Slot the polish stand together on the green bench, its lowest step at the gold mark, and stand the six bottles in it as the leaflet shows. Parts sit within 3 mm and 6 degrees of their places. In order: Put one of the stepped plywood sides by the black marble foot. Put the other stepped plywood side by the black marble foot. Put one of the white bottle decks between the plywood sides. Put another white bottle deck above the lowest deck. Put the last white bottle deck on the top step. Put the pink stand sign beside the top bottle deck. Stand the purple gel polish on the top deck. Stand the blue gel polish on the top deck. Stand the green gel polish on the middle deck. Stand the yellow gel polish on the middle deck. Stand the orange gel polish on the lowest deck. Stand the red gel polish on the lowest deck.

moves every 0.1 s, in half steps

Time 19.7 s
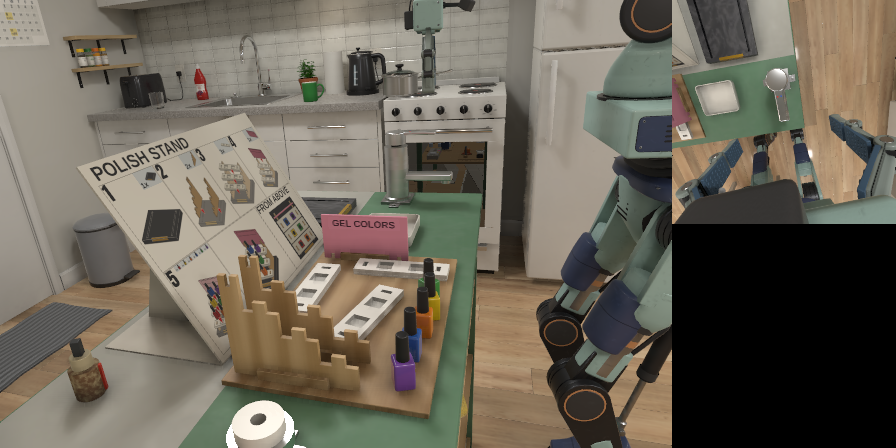C521 R549524525501600500521500598138e614408490

hold
B500502499
B502507497
B504514494
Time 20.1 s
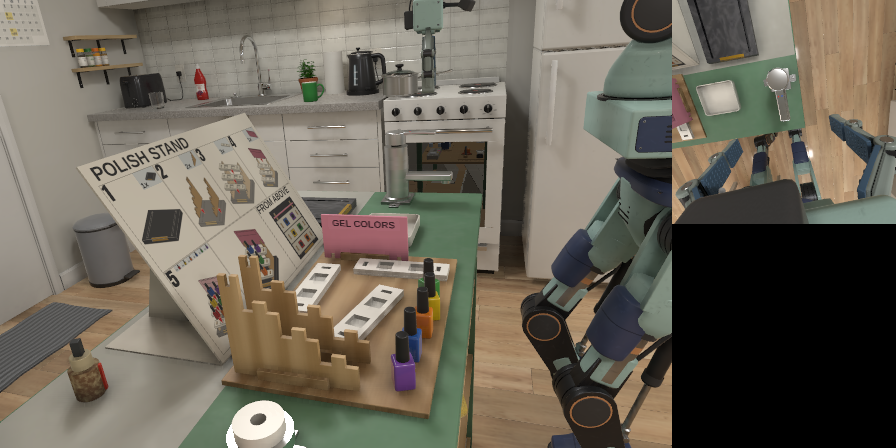C521 R549524524501600500522500598138e614408489

B505521492
B506527489
B507531488
B508532487
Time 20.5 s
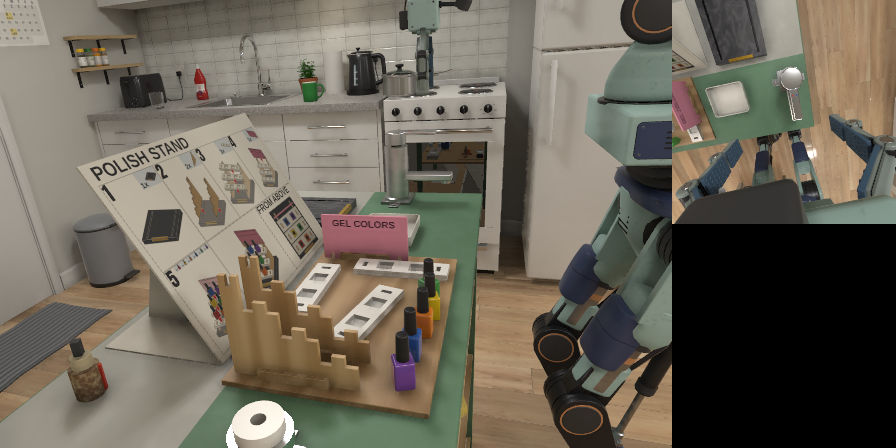C521 R545524516501600500525500597138e609408479

B508532487
B508531487
B507529488
B506525490
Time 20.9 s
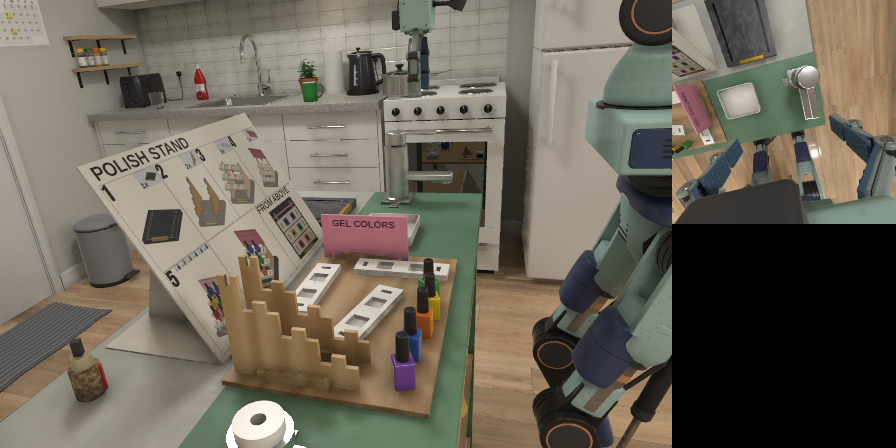C521 R540524507501600500529500596138e603408468

B504519492
B503512495
hold
hold
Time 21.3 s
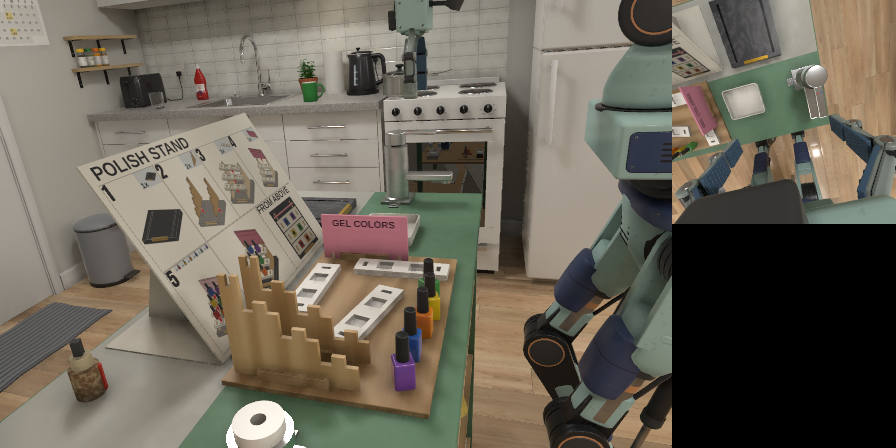C521 R538524505501600500530499595138e600408463

hold
hold
hold
hold
hold
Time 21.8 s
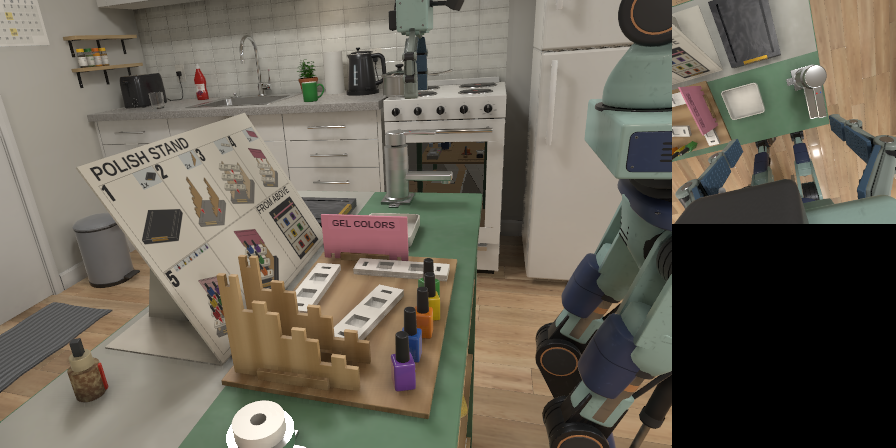C521 R539524505501600500530500595138e600408464

R500490500e500490500
R500476500e500476500
R500466500e500466500
R500468500e500466500
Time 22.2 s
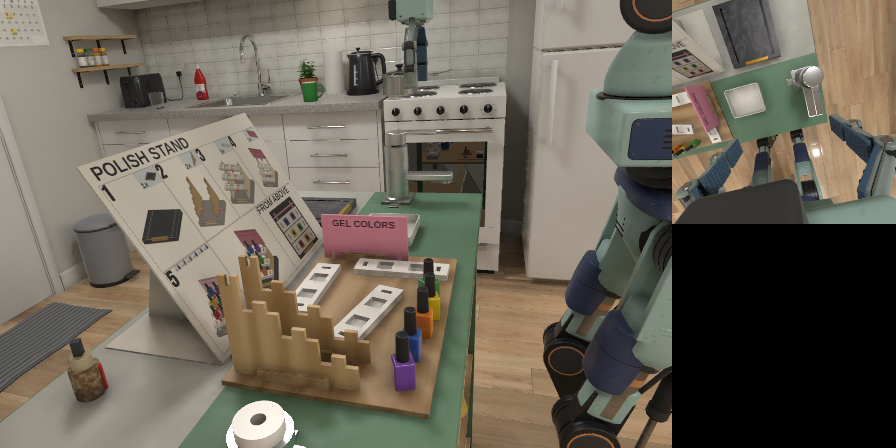C521 R539518505501600500530500595138e600403463

R500478500e498476502
hold
hold
hold
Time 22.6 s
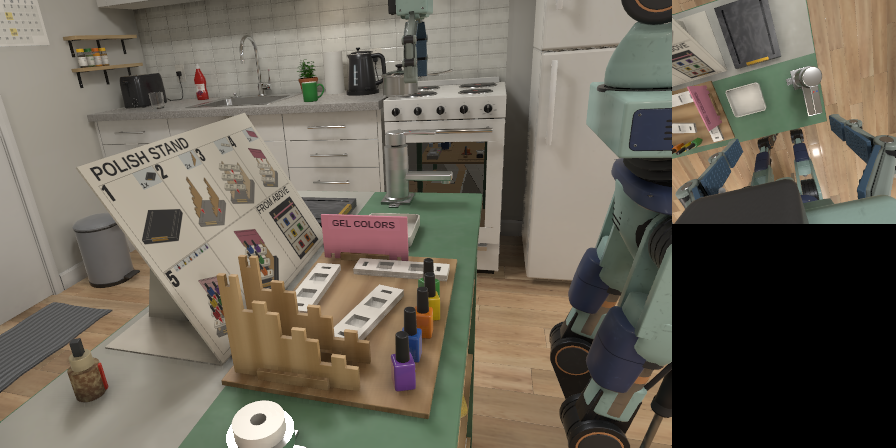C521 R539516505501600500530500595138e600400464

hold
R490502482
R482506461500500500460
R471512437500500500460
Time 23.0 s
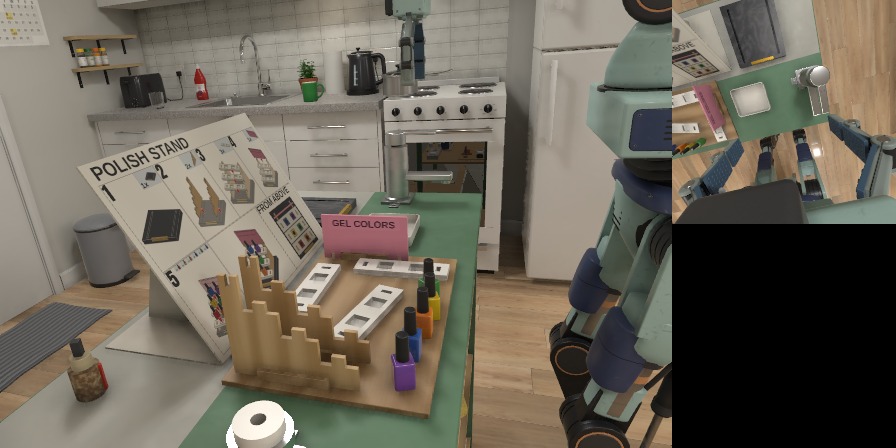C521 R537517501501600500530500595135e600400463

R463514420500500500460
R457516411500500500460
R455516406500500500460
R455518404498500500460
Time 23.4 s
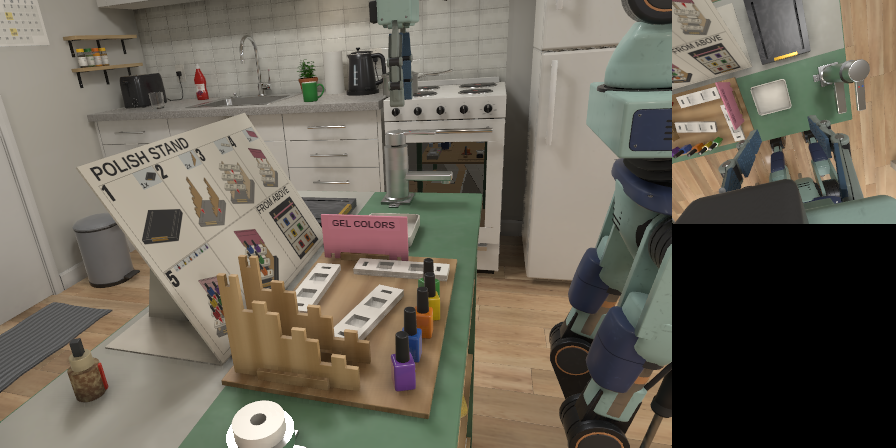C521 R527521479501600501530499595076e596401459

R455518404498500500460
R455518406498500502460
R455518406500500502468
R455518406
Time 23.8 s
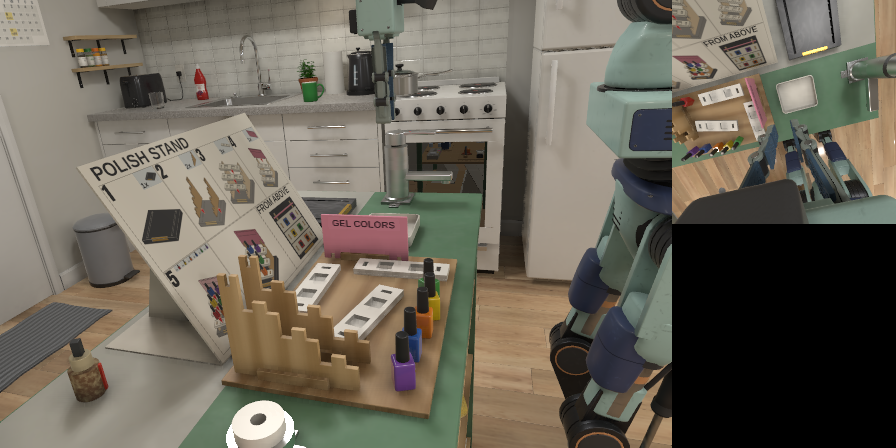C521 R516525459501600501530499595022e588403456

R455520406
R455520406498500500500
R457520407
R457522409
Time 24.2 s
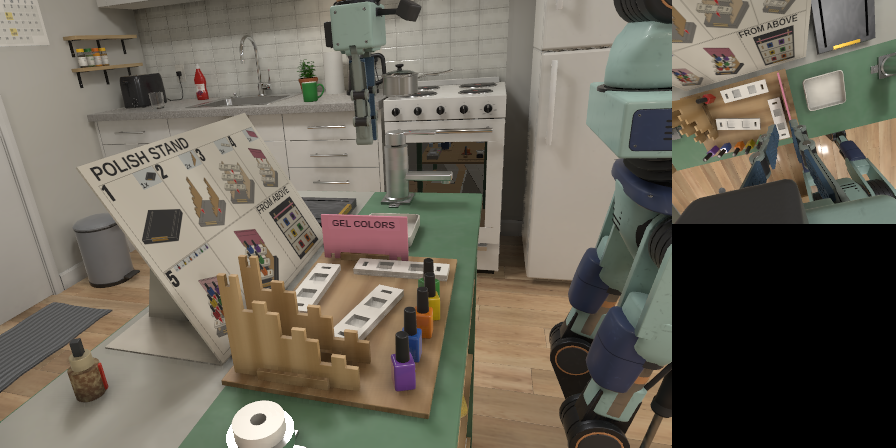C521 R507530438502600501530499595022e577408450

R455522406
R455522406
R457522407
R457524407
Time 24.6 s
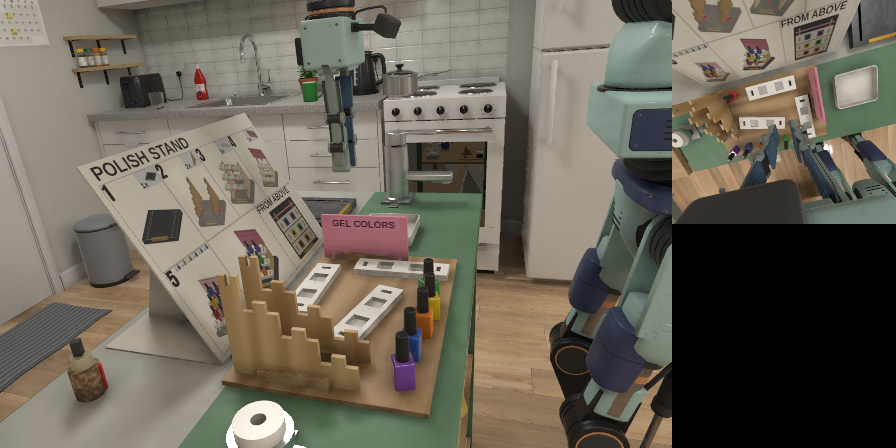C521 R497535417502600501530499595022e567416442

R457524409
R457526411498500502500
R455528408
R455530408
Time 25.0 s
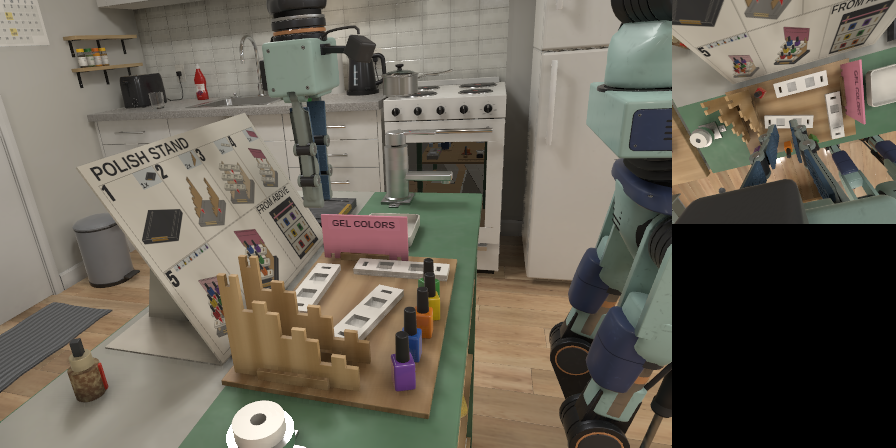C521 R487540397502600501530499595022e557427431

R458532413
R465534424
R469532437
R477530452
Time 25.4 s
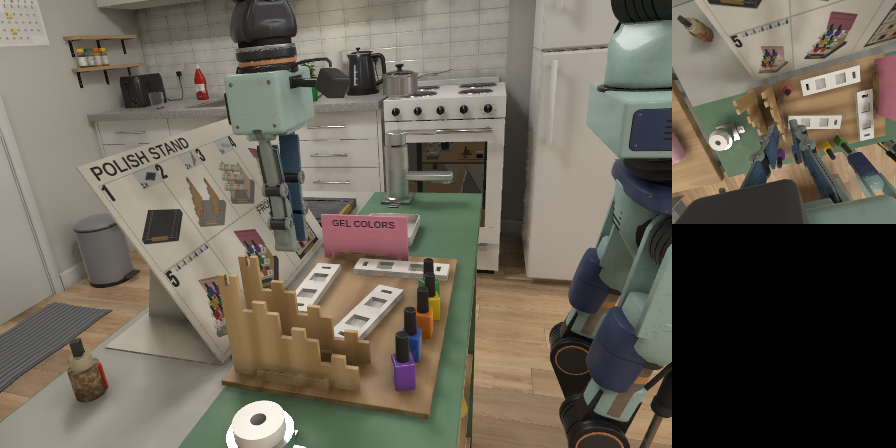C521 R479548381502600501530499595022e549441421

R483530467
R490526482
R497518493
R498510498
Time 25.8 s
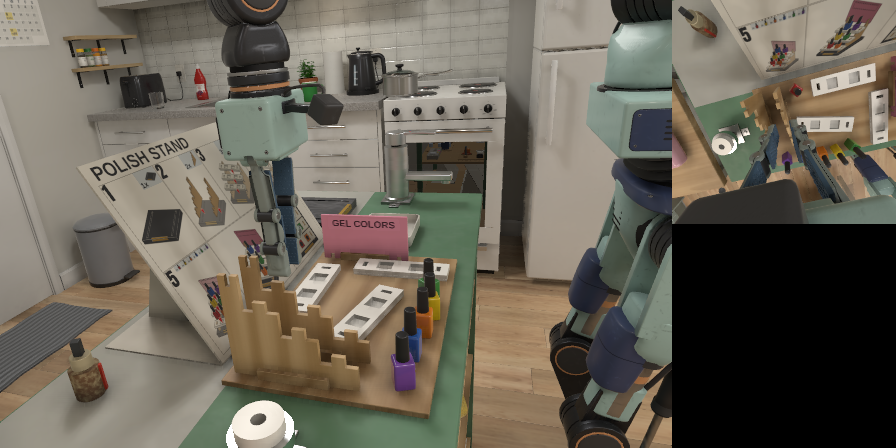C521 R478553378501600500530499595022e547448417

hold
hold
hold
R500516502
R497534504
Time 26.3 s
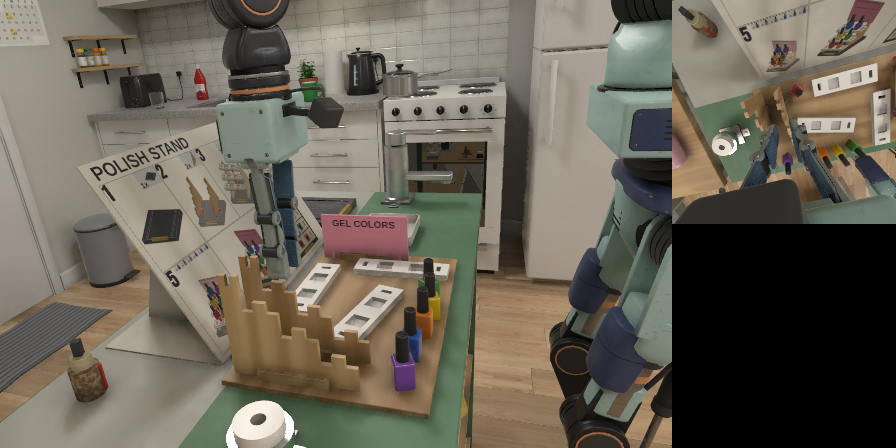C521 R478554378501600500530500595022e547448417

R497548506502502500500
R497552506
R500550502
R498542502
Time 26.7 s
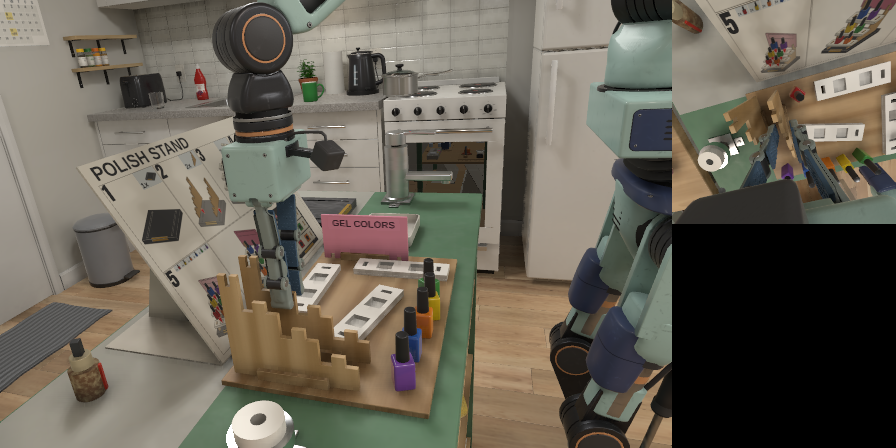C521 R477565379501600501531499595022e544454416

R500530500
R500520500
R500510500
hold
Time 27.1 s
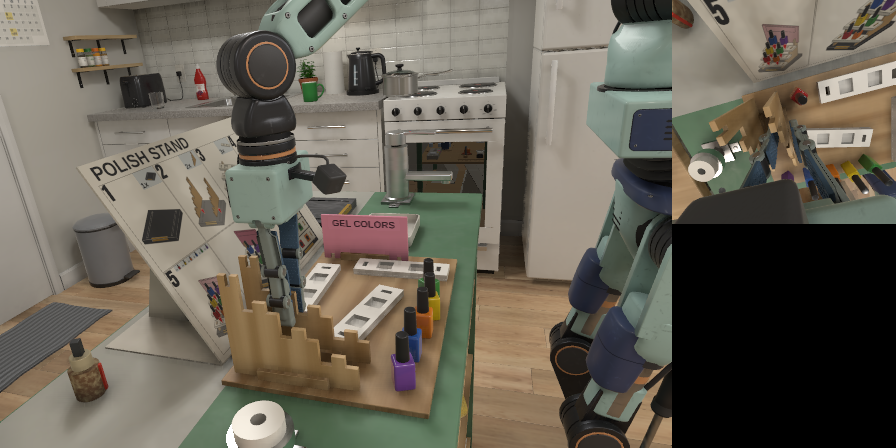C521 R477570379501600501531499595022e544457416

R500500500
R500500500500498500478
hold
hold
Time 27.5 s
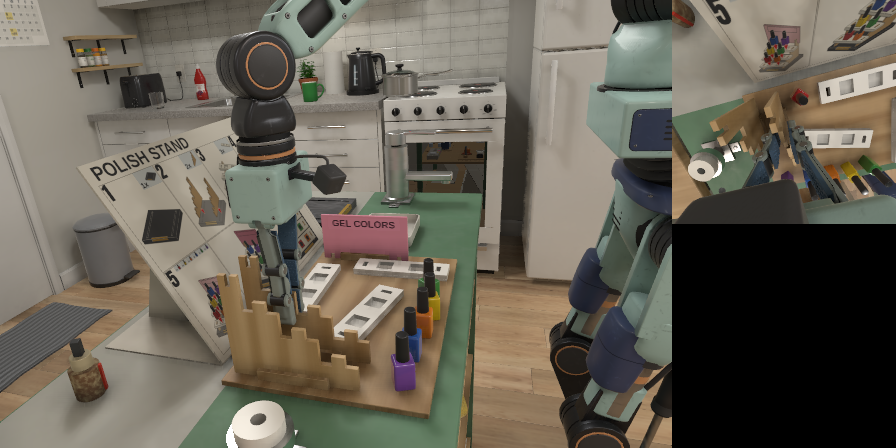C521 R477570379501600501530499595015e544457416

hold
hold
hold
hold
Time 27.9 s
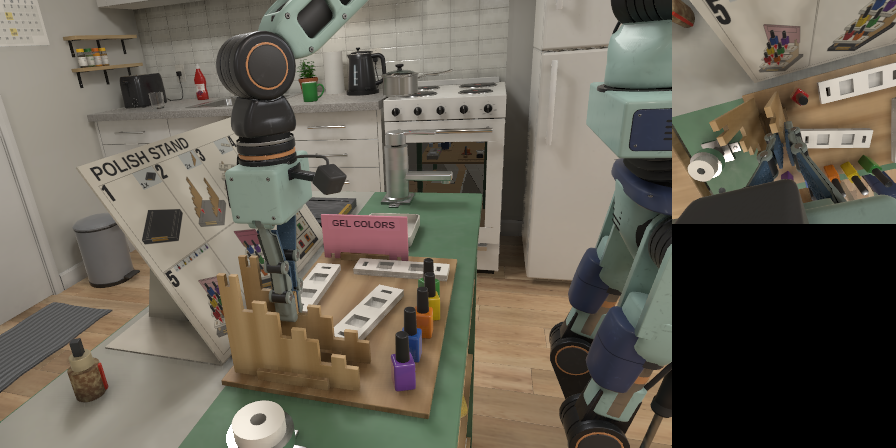C521 R477570379501600501530499595005e544457416

hold
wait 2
R500482500
R500462502
R501438506
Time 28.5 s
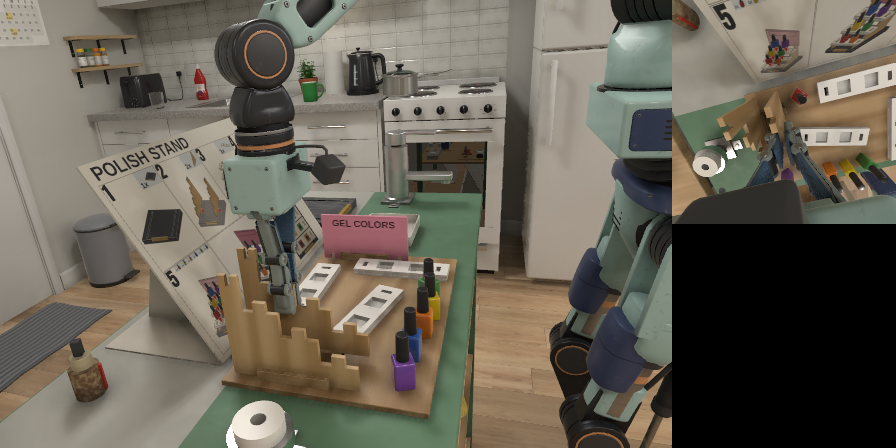C521 R477566379501600501530499595005e544455416

R500424512
R500414526
R501412545
R503422565
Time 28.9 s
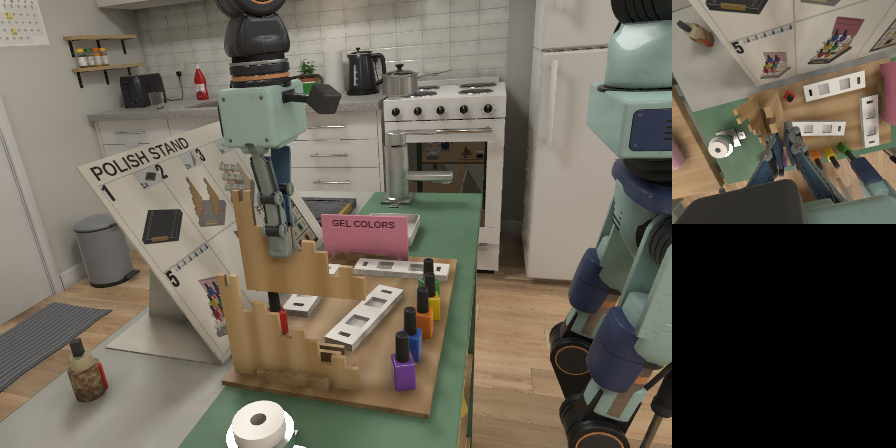C521 R477548385500600501530499595005e548442421

R504434580
R509448590e520448558
R510460596e521454560
R513474601
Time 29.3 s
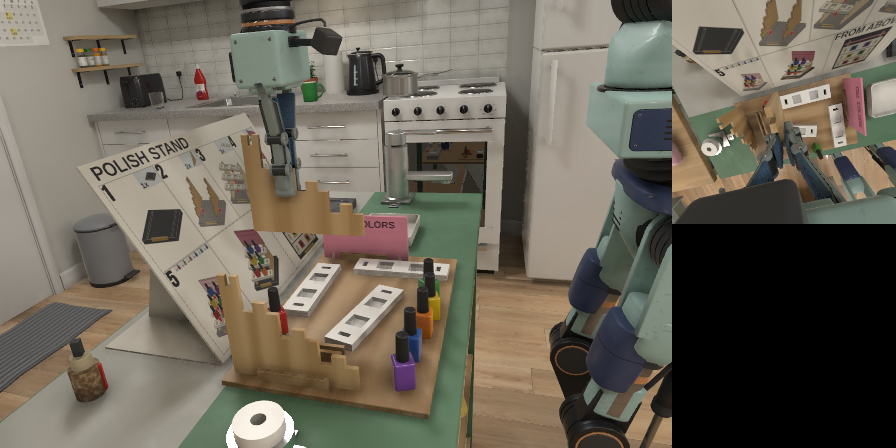C521 R479536404500600501530499595005e553430433

R515482601
R516488599500502500500
R517492602
R517496606
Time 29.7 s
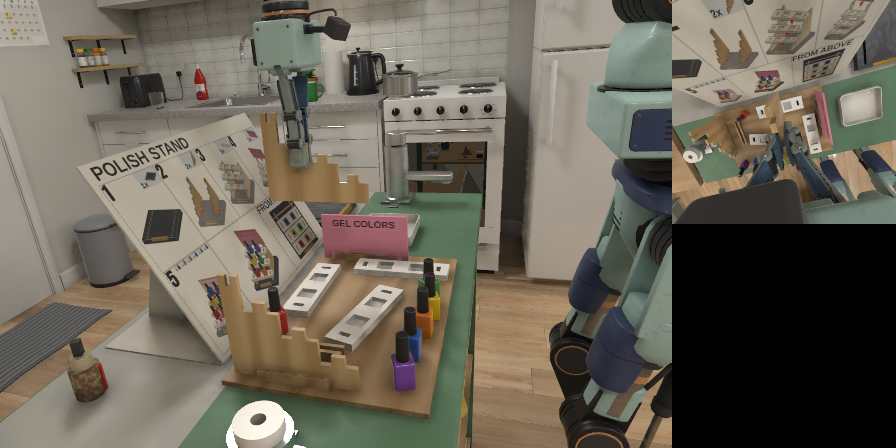C521 R482533426500600500531500595005e558423444

R517500606
R517504604
R517508604
R515510603
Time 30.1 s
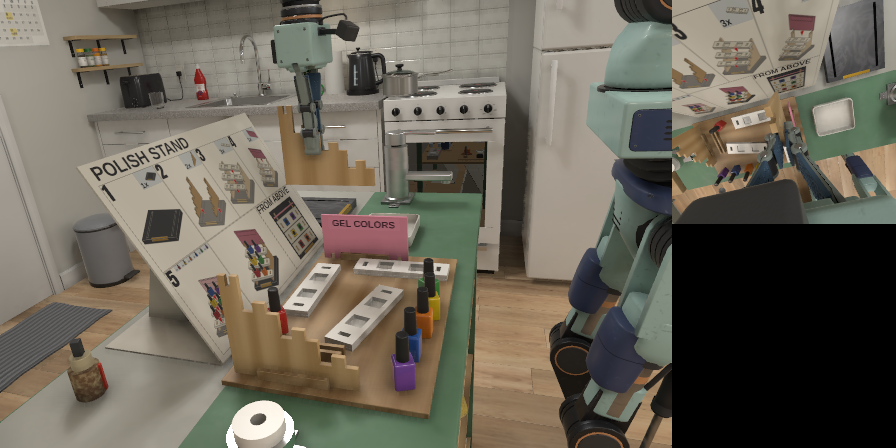C521 R486534449500600500531500595005e562420454

R513514603
R511516603502500500500
R509520604
R505520602
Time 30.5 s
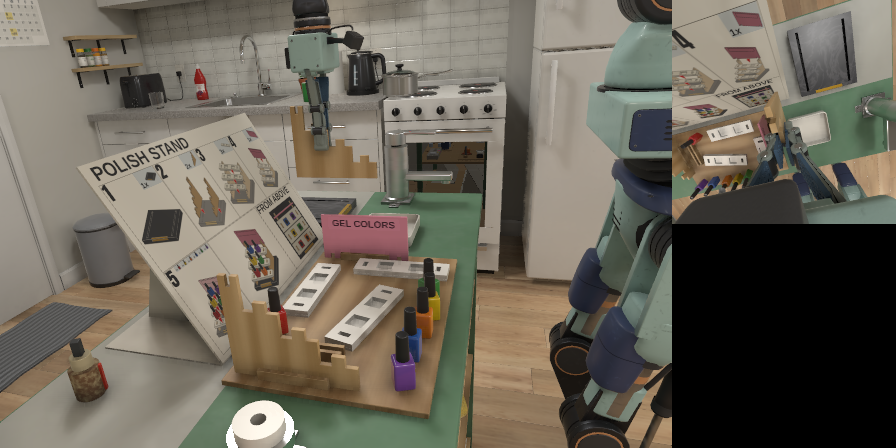C521 R489537472501600500531500595005e563421464

R501524603
R495526600
R491528600
R485530599
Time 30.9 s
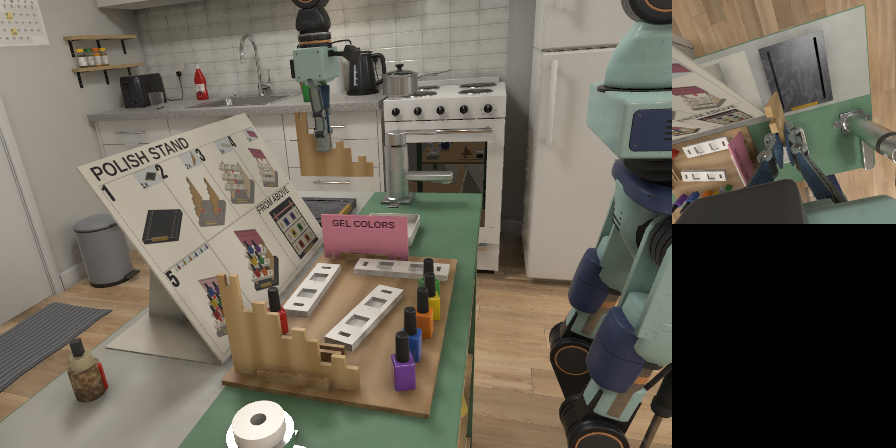C521 R488543495501600500531500595005e560427475

R480534596
R474538593
R467540588
R464542578
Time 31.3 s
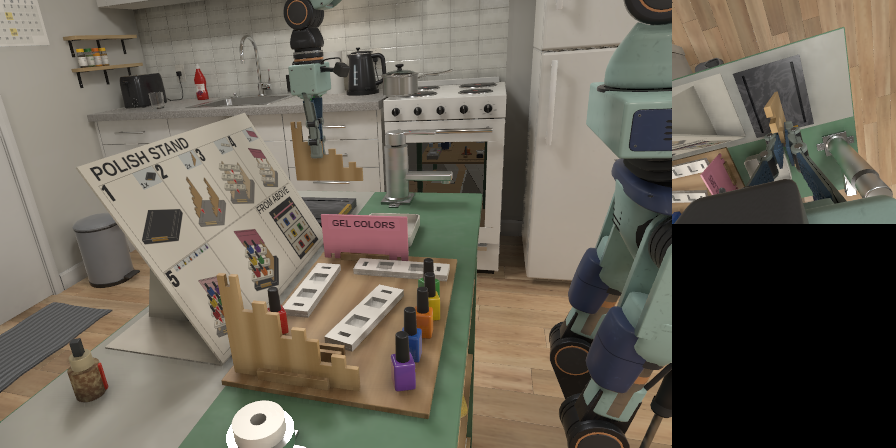C521 R483551515501600500531500595005e554441485

R466540566
R470538550
R474534537
R483528522
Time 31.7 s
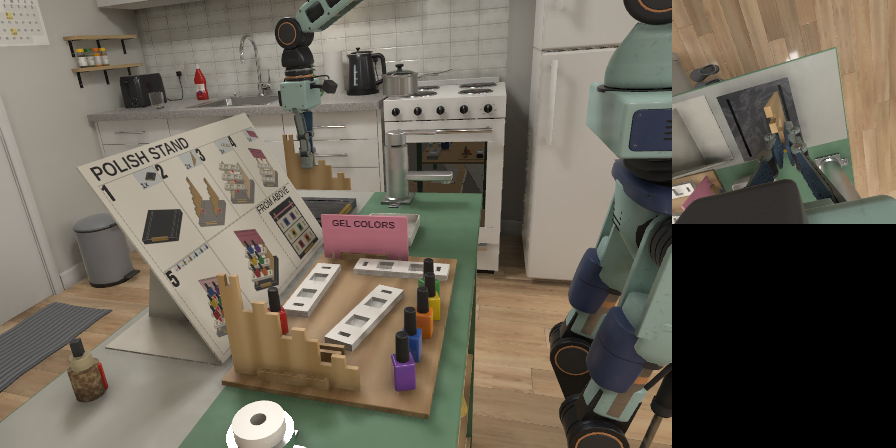C521 R476560527501600500531500595005e549458491

R492522511
R497514504
R498508500
hold
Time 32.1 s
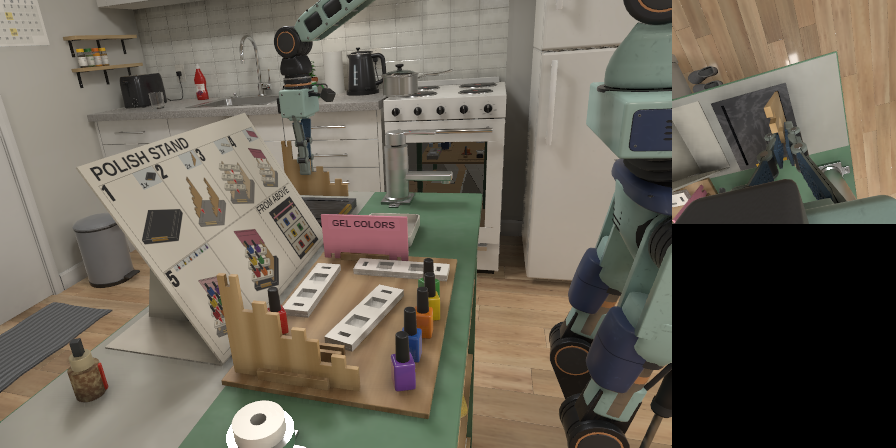C521 R475563528501600501531499595005e548461492

R500500500
hold
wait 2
R500504500
R500508500500500498500
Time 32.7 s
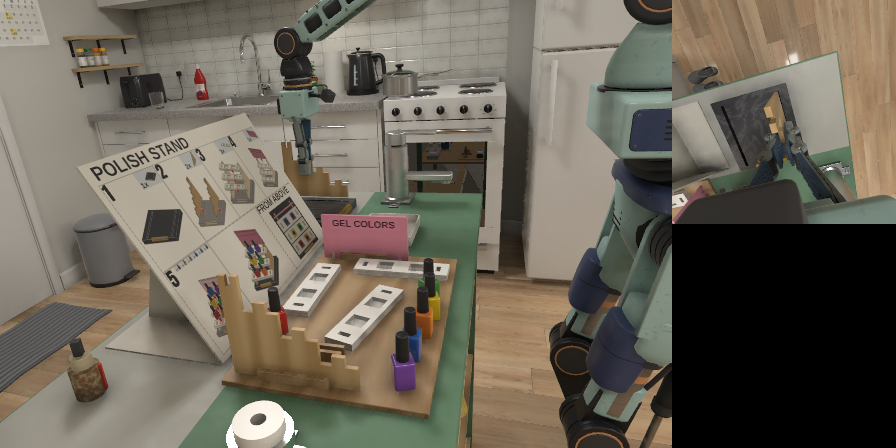C521 R475564528501600500531499595005e548462492

R500512500
R500512500
R500510500
R500510500
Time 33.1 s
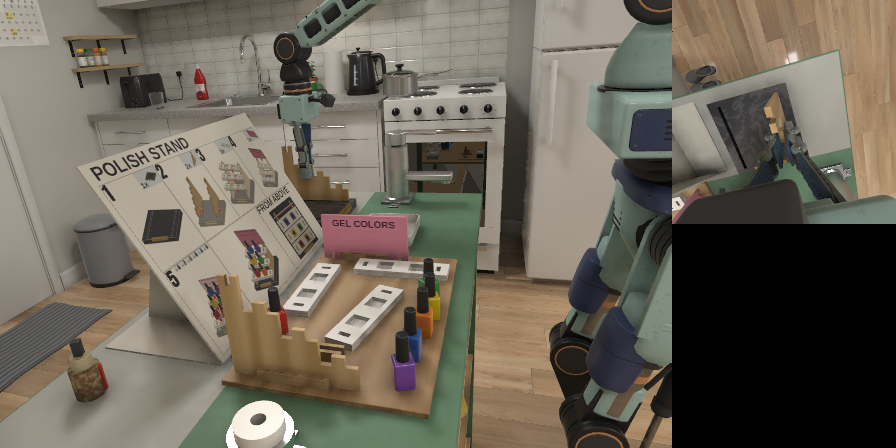C521 R475566528502600501531499595005e547464492

R500510500
R500510500
R500510500
R500512500
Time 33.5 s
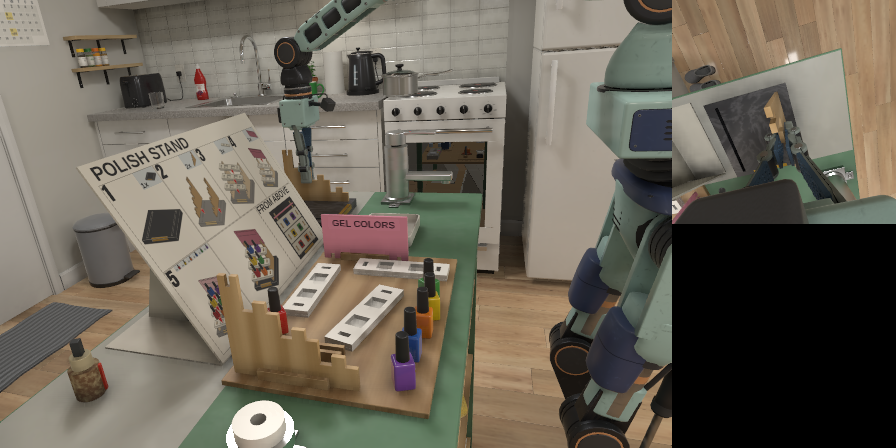C521 R475569528502600501531499595005e547465492

R500510500
R500506500
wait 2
R500500500
hold
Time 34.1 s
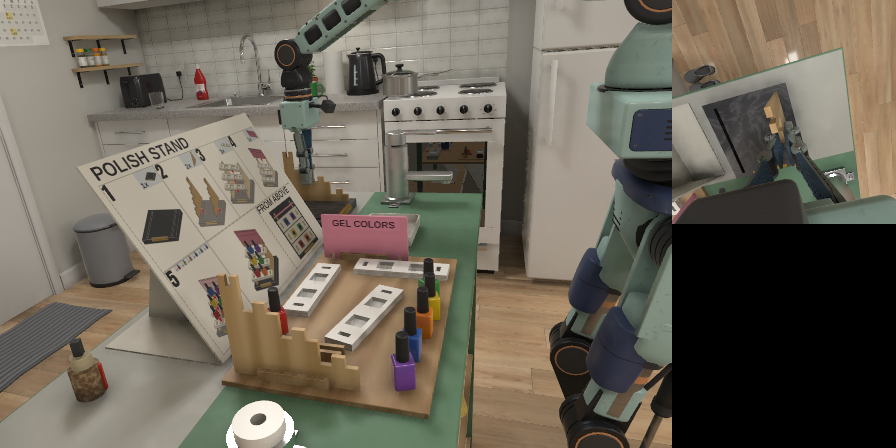C521 R475569528502600501531499595005e547466492

hold
hold
R500500500500500500516
hold
hold
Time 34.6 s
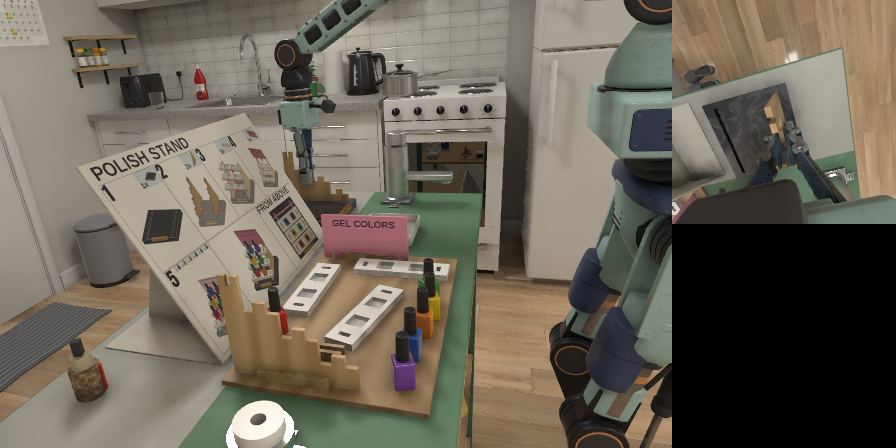C521 R475569528502600501531499595011e547466492

hold
hold
hold
hold
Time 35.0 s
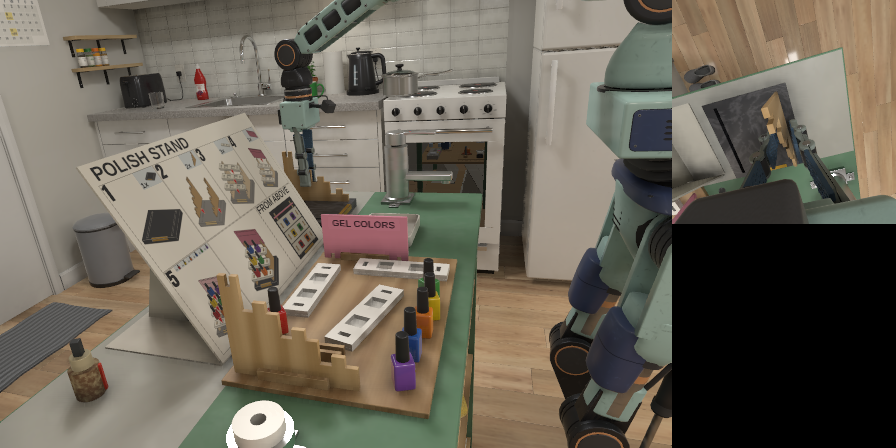C521 R475569528502600501531499595022e547466492

hold
hold
hold
hold
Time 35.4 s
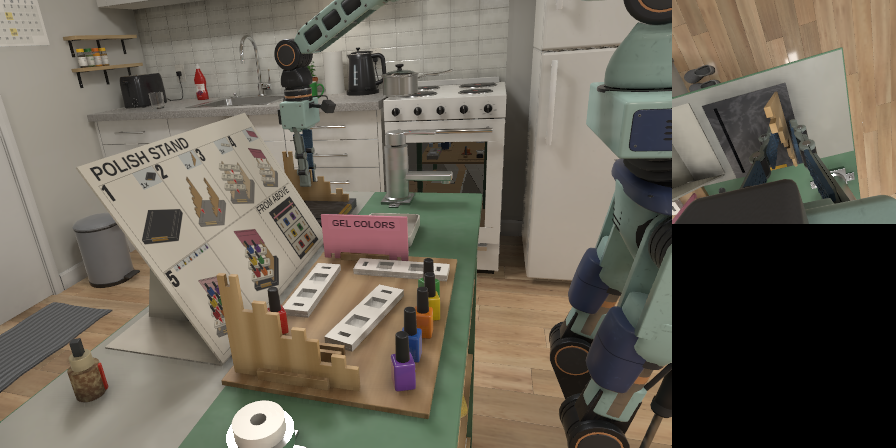C521 R475569528502600501531499595022e547466492

R500486500
R502466498
R507440493
R512420486
